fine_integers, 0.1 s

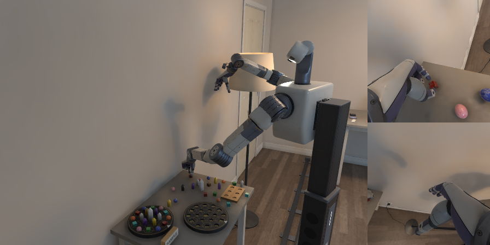R 605 -54 572, 0 0 -100, 100 0 0, 96, tips 15 -12 123, 21 106 124, 4 106 125, -13 107 122, -28 104 102. L 644 208 32, 0 0 -100, -93 37 0, 13, tips 15 -27 125, 15 -68 125, 6 -44 74, -10 -40 66, -21 -39 60. Camera -529 1269 886, 72 -62 -30, -66 -75 -2
60517,-5396,57211,22217,22211,2,9600,1495,-1202,12307,2111,10563,12425,395,10632,12533,-1254,10667,12163,-2813,10435,10223,64414,20847,3231,17572,-26005,-60,1324,1521,-2745,12456,1496,-6780,12530,638,-4359,7442,-984,-4029,6618,-2150,-3946,5965

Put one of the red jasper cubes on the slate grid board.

60541,-5387,57207,22228,22202,1,9600,1492,-1200,12307,2112,10562,12425,393,10631,12533,-1256,10666,12164,-2814,10434,10224,64371,20883,2326,17557,-26022,-72,1035,1520,-3118,12308,1550,-6345,12383,685,-4359,7416,-986,-4032,6514,-2107,-3973,5940
